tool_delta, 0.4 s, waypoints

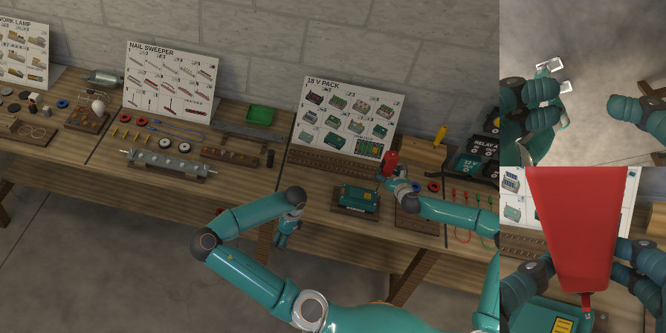R 583 1266 1085, -6 39 92, 100 0 6, 35, tips 0 -26 145, 12 26 146, -12 26 146. L 198 1314 806, 0 100 0, 56 0 83, 33, tips 0 26 129, 12 -24 131, -12 -24 131. Base. Camera 1485, 5 76 65, 100 -6 0

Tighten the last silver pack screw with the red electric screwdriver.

R501493478489500504485t500537483i500466485m500469487 L500500500500499501501t500500500i500500500m500500500 B500500500
